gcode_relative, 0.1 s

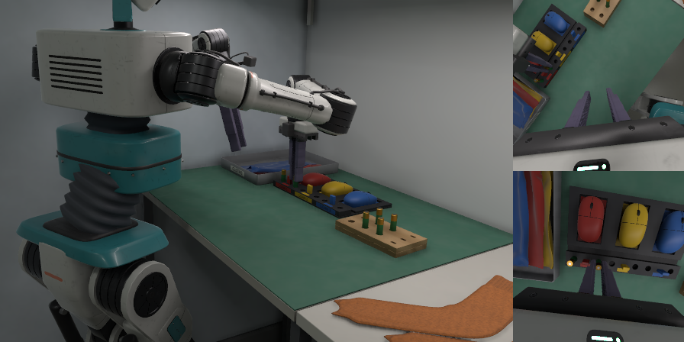R 505 -213 50, 0 0 -100, -43 -90 1, 13. L 286 -164 177, 8 -25 -97, -94 -34 1, 39. Base. Camera -759 -920 474, 80 53 -27, 56 -83 2

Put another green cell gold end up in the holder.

T1 G91 G1 X0.0 Y0.0 Z0.0 A0.0 B0.0 C0.0 S28.5
